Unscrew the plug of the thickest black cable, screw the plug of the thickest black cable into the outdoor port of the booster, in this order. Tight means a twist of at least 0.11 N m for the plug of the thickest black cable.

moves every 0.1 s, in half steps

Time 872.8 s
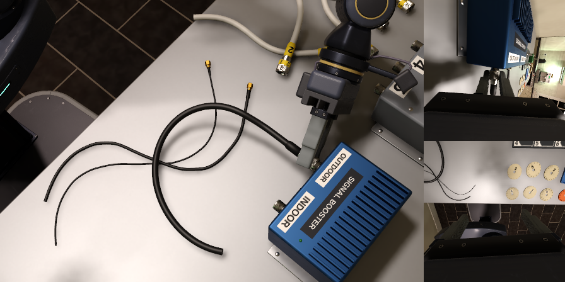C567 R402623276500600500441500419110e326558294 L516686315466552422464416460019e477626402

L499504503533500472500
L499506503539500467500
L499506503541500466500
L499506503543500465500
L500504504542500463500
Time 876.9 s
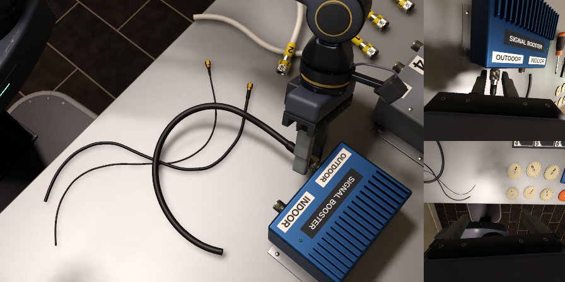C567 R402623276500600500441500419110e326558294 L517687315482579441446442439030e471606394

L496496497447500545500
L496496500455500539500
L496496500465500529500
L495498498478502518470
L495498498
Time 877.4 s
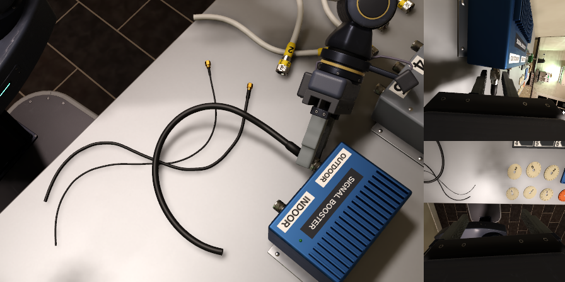C567 R402623276500600500441500419110e326558294 L516687315464549421466414463030e477627402

L496500500497500504500
hold
hold
hold
L500502500502500499500
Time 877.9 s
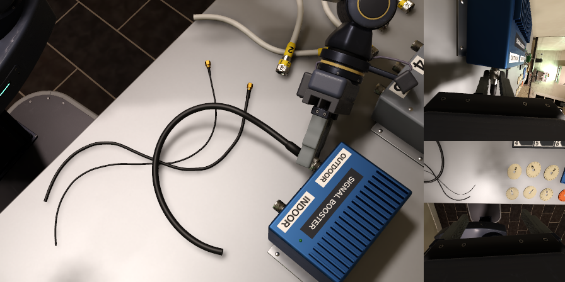C567 R402623276500600500441500419110e326558294 L516686315463548420467413463019e477628402

L500502500506500495500
L500502500512500489500
L500504500523500479500
L501504502532500470500
L501504502539500467500
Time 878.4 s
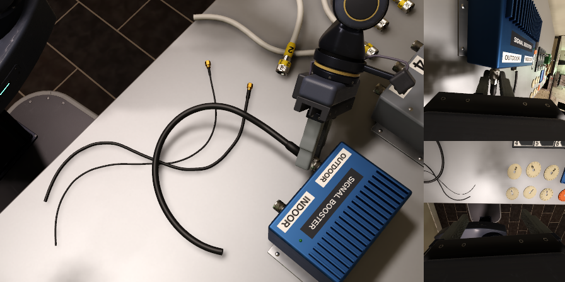C567 R402623276500600500441500419110e326558294 L516687315471564429455426450019e475618400

L501504502540500464500
L501504502542500463500
L502504504542500463500
L502504504542500463500
L502504504542500463500
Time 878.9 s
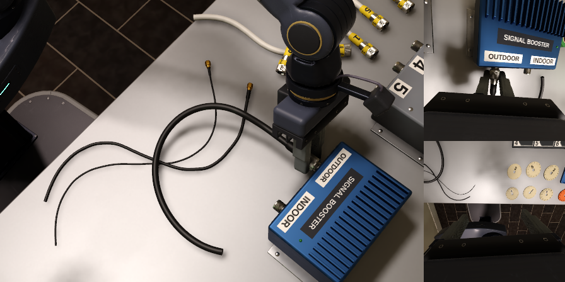C567 R402623276500600500441500419110e326558294 L517687316502593464436473428019e467598387

L502504504540500464500
L502504504540500464500e457466428
L502504504542502463500
L502502504540502464500
L502502504540502464500
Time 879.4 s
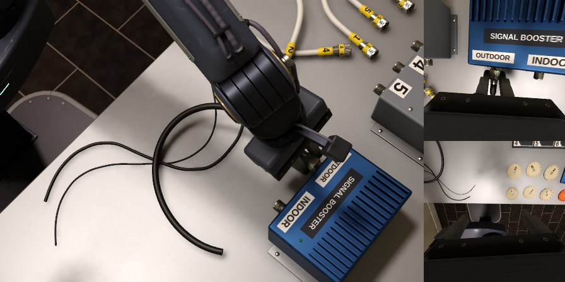C567 R402623275500600500441500419110e326558294 L518687317535594501436525427019e454589366

L502502504540500464500
L502502504542500463500
L502500504541500466500
L502500504537502468500
L502500504534502469500
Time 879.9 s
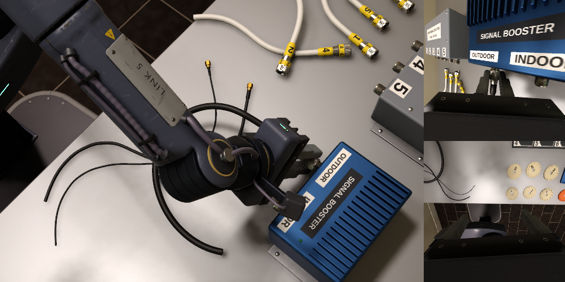C567 R402623275500600500441500419110e326558294 L519687318563570532452568445019e438594342

L502500504527500477500
L501500502518500486500
hold
hold
L501502502500500500511
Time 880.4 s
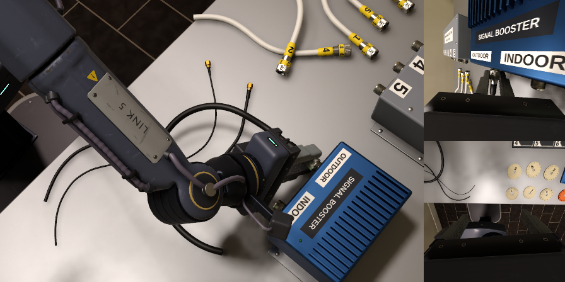C567 R402623275500600500441500419110e326558294 L519686318569560539459578453019e433600335

hold
hold
hold
L499500503
L496498502496500504500
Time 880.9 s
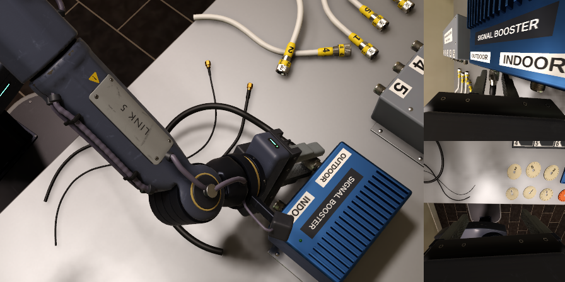C567 R402623275500600500441500419110e326558294 L519687318569561539458578453030e433600334

L496500502489500510500
L496502502477500521500
L496504502464500532500
L497502499456500541500
L496502497449500546500
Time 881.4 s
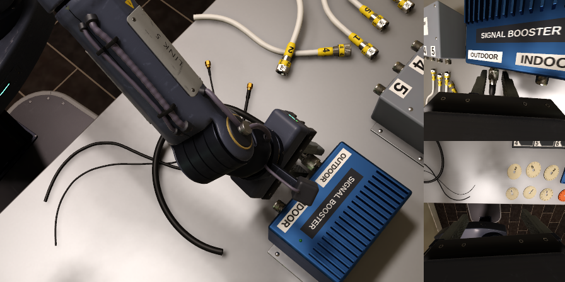C567 R402623275500600500441500419110e326558294 L518688317549585517441547434030e443591348

L496500497446500548500
L496500497446500548500
L496498497444500549500
L494498496444500549500
L496496496444500549500
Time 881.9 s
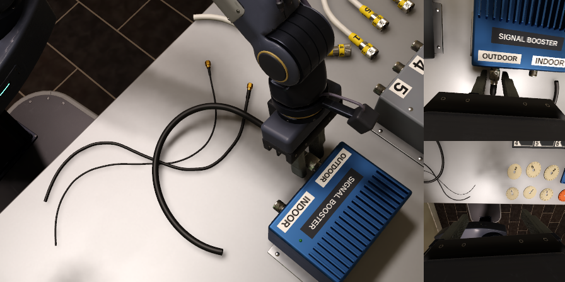C567 R402623276500600500441500419110e326558294 L517688316507595470435482426030e462593379

L496496496444502549500
L494498496446502548500
L494496496446500548500
L495496498445500546500
L496496500449500541500
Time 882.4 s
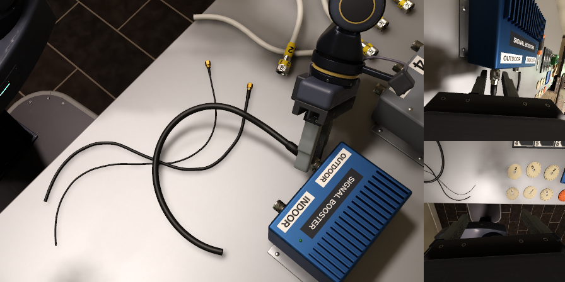C567 R402623276500600500441500419110e326558294 L517687315472565429455426450030e475615399

L495496498463500532500
L496498497475500522470
L495498498488500513500
L496500502496500504500
hold
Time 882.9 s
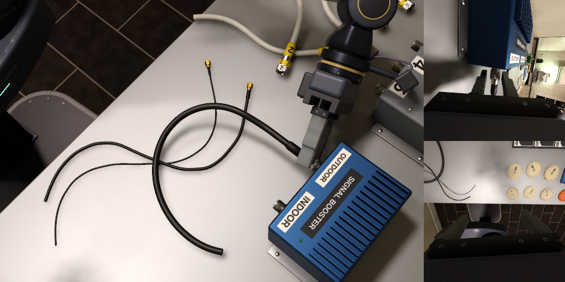C567 R402623276500600500441500419110e326558294 L517687315464548420467413463024e477628402

hold
hold
hold
L498502501505500497500
L498502501510500493500
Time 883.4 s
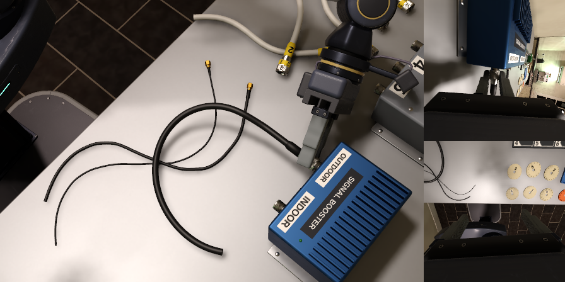C567 R402623276500600500441500419110e326558294 L516686315464550421465414462019e477627402

L498504501520500483500
L498504501531500473500
L498506501539500467500
L499506503539500467500
L499506503542500463500
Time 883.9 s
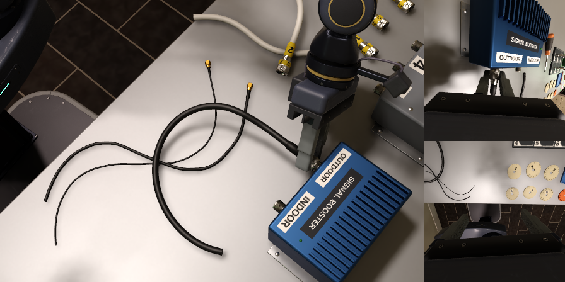C567 R402623276500600500441500419110e326558294 L517687316483579441446442439019e473610397

L501506502542500463500
L501506502541500466500e468444447
L502506504541500466500
L502506504540502464500
L502504504542502463500
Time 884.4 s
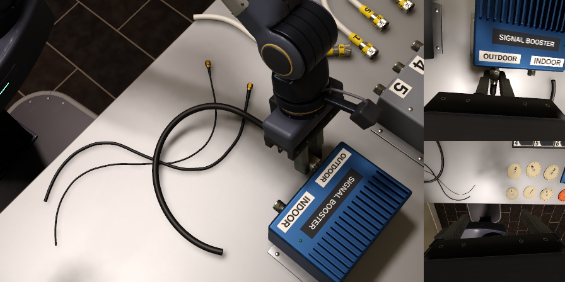C567 R402623276500600500441500419110e326557294 L518687316514596476434491426019e463594381

L502504504540500464500
L502504504541500466500
L502504504541500466500
L502504504540502464500
L502502504541502466500
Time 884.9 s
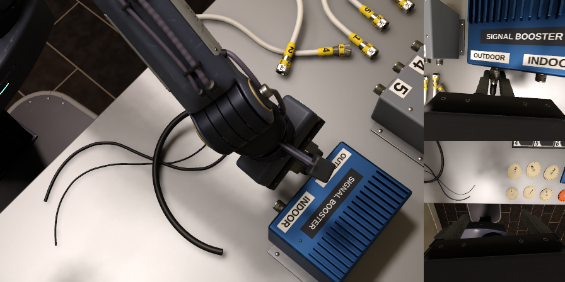C567 R402623275500600500441500419110e326557294 L518687317546588512440541432019e448589357

L503502505543500465500
L503502505539500467500
L502500504537500468500
L502500504529500474500
L502500504520500483500
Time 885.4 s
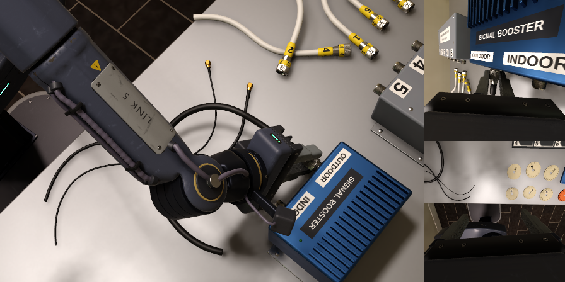C567 R402623275500600500441500419110e326557294 L519686318568563538457576451019e434598336

L501502502510500493500
hold
hold
hold
L501502502500500500511
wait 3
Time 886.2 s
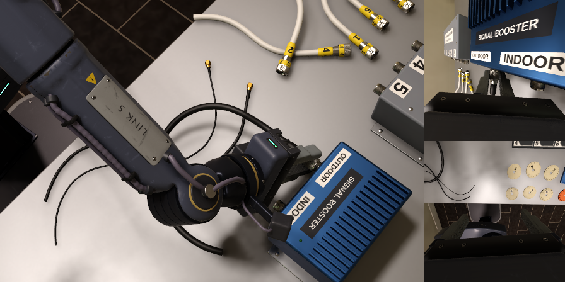C567 R402623275500600500441500419110e326557294 L519686318570560539459578453019e433600334

hold
hold
L496500502496500502500
L496500502490500507500
L496500502480500519500
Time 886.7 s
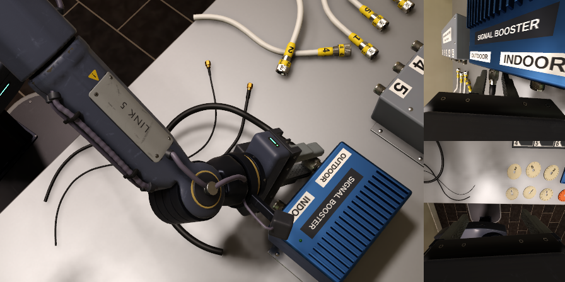C567 R402623275500600500441500419110e326557294 L519687318568563537457576451030e434599335

L496502502468500530500
L498502501456500538500
L497504499448500544500
L496502497448502547500
L496498497446502548500
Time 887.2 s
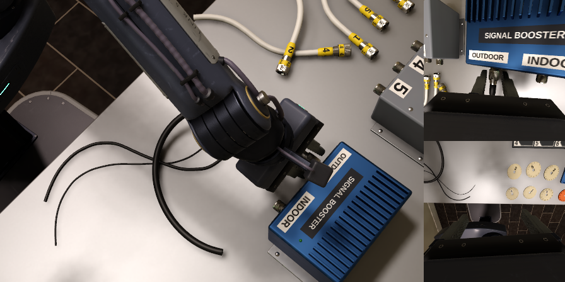C567 R402623276500600500441500419110e326557294 L518688317540591507437533430030e449589359

L496498496444500549500
L496498496444500549500
L494498496444500549500
L494496496445500550500
L494496496445502550500
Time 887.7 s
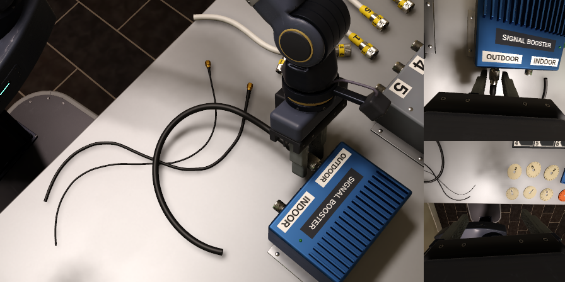C567 R402623276500600500441500419110e326557294 L517688316498591459438467429030e467599388

L496498496446502548500
L496496497445500546500
L495496498448500544500
L496496500458500537500
L496498500472500525500
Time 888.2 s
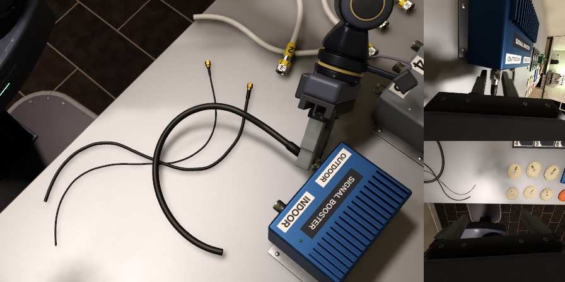C567 R402623276500600500441500419110e326557294 L517687315467556424461419457030e476623401

L496498500485500514470
hold
L497498499498500501500
hold
hold
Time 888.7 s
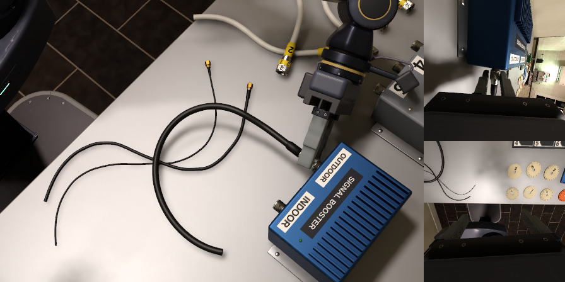C567 R402623276500600500441500419110e326557294 L516686315464548420467413463020e477628402

hold
hold
L498502501503500496500
L498502501509500491500
L498502501517500485500
L499504503523500479500
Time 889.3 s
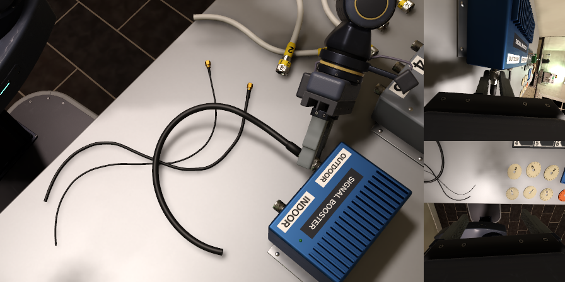C567 R402623276500600500441500419110e326557294 L517686315467555424462418457019e476624401

L499504503528500475500
L499504503535500471500
L499506503541500466500
L499506503540500464500
L499506503540500464500e469438453
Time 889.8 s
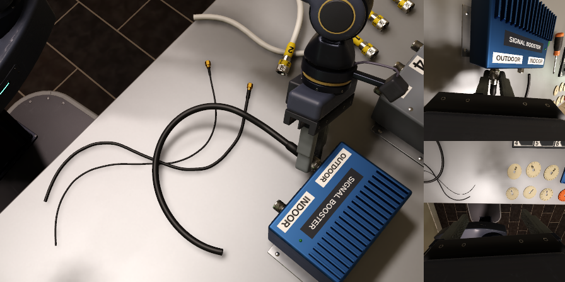C567 R402623276500600500441500419110e326557294 L517687315488584447442451435019e471604393

L500504504541500466500
L500504504541500466500
L500504504540502464500
L500504504540502464500
L500504504541500466500
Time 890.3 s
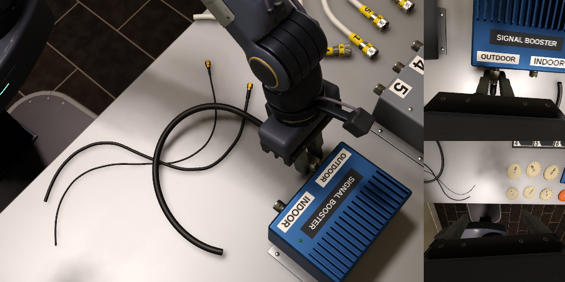C567 R402623276500600500441500419110e326558294 L518687316520596482434500425019e459591375

L500504504543500465500
L501502506543500465500
L501502506542500463500
L500498504540500464500
L500496504539500467500
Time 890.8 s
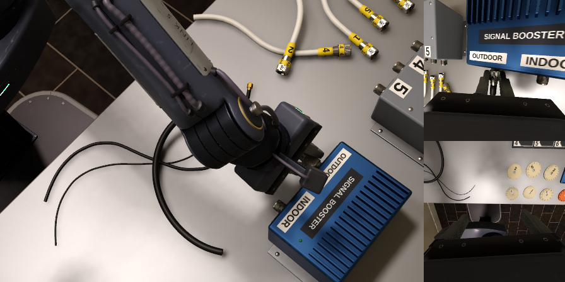C567 R402623275500600500441500419110e326558294 L519688317551584518442549435019e444591350

L499496503533500472500
L499496503527500477500
L498496501520500483500
L498498501514500488500
L498498501507500492500
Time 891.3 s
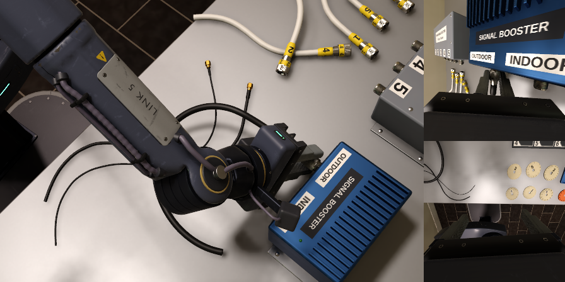C567 R402623275500600500441500419110e326558294 L519687318566567535454572449019e435598337

hold
hold
L498500501506500495500
L498498501511500490500
L498498501508500494500
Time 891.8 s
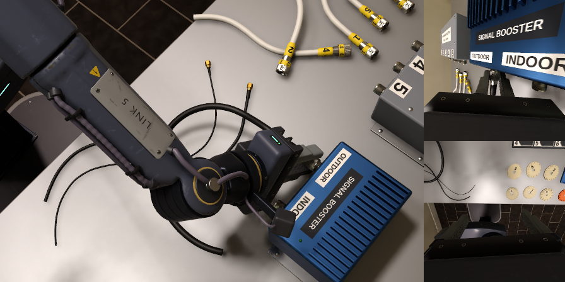C567 R402623276500600500441500419110e326558294 L519687318569561538458577452019e433600334

hold
hold
L496500500500500500523
hold
hold
L499498503
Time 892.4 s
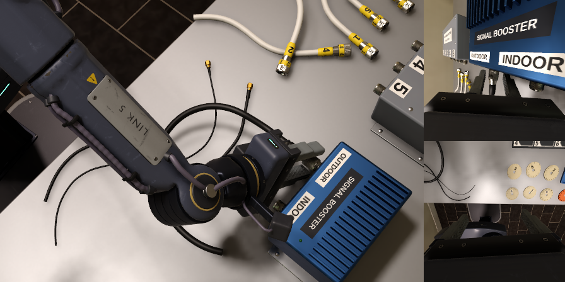C567 R402623275500600500441500419110e326558294 L519687318569561539458578453036e433601334

hold
hold
L496494500498500501500
L489490496496500504500
L479480490489502510500
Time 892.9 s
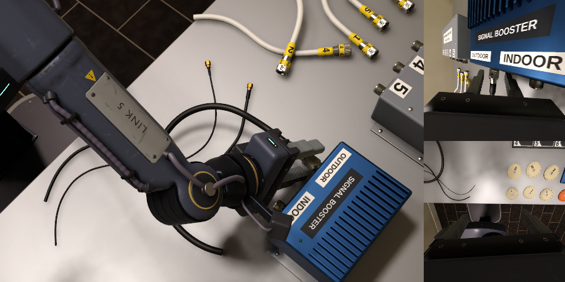C567 R402623275500600500441500419110e326558294 L518686317568562538457577452042e432599335

L469466487482500514500
L463454485478500518504
L464448487477500521500
L467442492477500521518
L471438497477500521500
